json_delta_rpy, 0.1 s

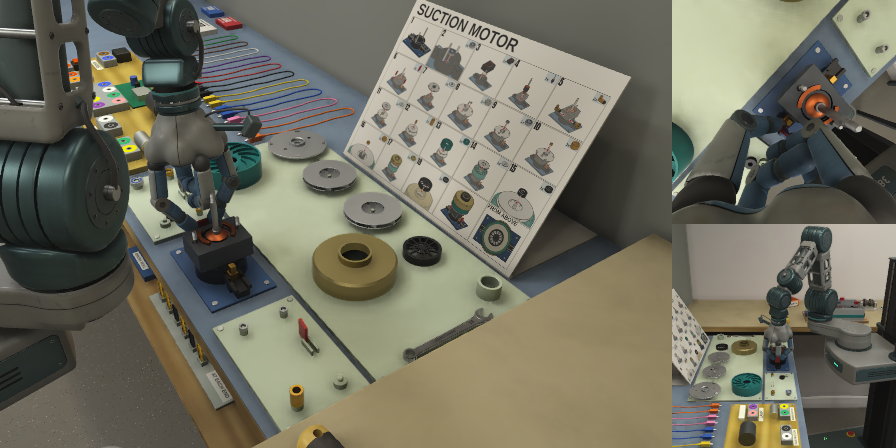R 388 -13 857, -4 -17 -99, -98 21 0, 14, tips 0 -17 157, -15 0 128, 0 17 158, 23 0 97. Base. Camera 22 -642 1349, 58 57 -58, 71 -71 1

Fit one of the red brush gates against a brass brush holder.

{"arm": {"position": {"x": 0.0, "y": -1.5, "z": -1.2}, "rotation": {"roll": -1.0, "pitch": 1.3, "yaw": 0.0}, "grip": 0.00}}
